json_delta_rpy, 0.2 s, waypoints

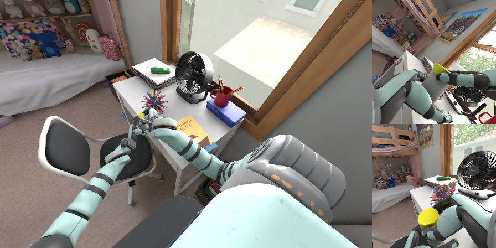R 511 -183 876, 60 45 -66, 60 -80 0, 37, tips 12 14 105, 17 66 105, 4 63 105. L 508 -209 832, -11 -99 6, -99 11 5, 70, tips 13 2 104, 18 -81 105, 3 -81 105. Camera 131 -54 1337, 41 -46 -79, -65 -75 10

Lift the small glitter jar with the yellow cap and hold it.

{"right": {"position": {"x": 1.5, "y": 10.9, "z": -0.6}, "rotation": {"roll": 0.1, "pitch": 0.0, "yaw": 0.2}, "grip": 0.28, "thumb": {"thumb_x": 3.0, "thumb_y": 29.6, "thumb_z": -9.0}, "index": {"index_x": -0.3, "index_y": -22.9, "index_z": -5.9}, "middle": {"middle_x": 0.2, "middle_y": -9.2, "middle_z": -2.6}}, "left": {"position": {"x": 0.0, "y": -0.1, "z": 0.2}, "thumb": {"thumb_x": 0.0, "thumb_y": 0.2, "thumb_z": 0.0}, "index": {"index_x": 0.0, "index_y": -0.2, "index_z": 0.0}, "middle": {"middle_x": 0.0, "middle_y": -0.2, "middle_z": 0.0}}}
